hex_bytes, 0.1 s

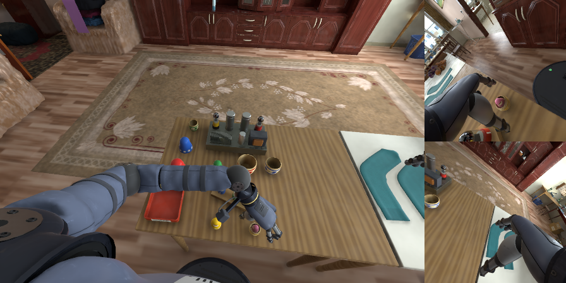R 508 389 199, 0 100 0, 29 0 96, 96, tips 15 -12 123, 21 106 124, 4 106 125, -13 107 122, -28 104 102. L 148 632 159, 2 100 -1, -81 2 59, 96, tips 15 9 124, 24 -102 125, 6 -104 125, -10 -40 66, -21 -39 60. Base. Head 17 50. Camera 682, 0 77 64, 100 0 0

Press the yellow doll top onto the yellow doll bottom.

8008008008008008000008008008008008008008008008008008008008008008008138277878008007E63E78027E9809800800800800817800800800800800800800800800800800800
